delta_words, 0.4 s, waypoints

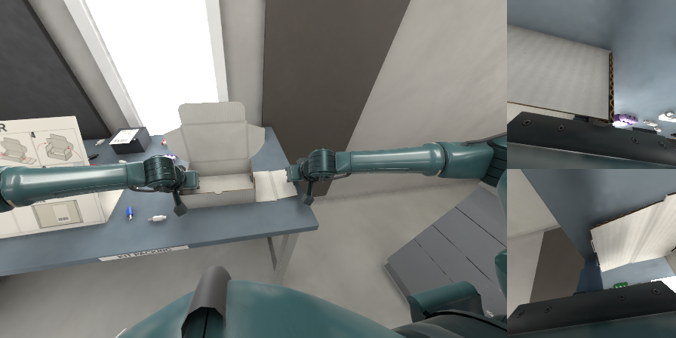R 152 429 441, -7 80 59, -99 -1 -11, 0. L -223 427 395, -7 83 56, -99 0 -12, 9. Base. Camera 448, 0 66 75, 100 0 0

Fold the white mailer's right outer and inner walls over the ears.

R left 20 up 15 ccw 1 open 3 L left 3 down 16 away 2 tipaway 2 close 9 B500499500
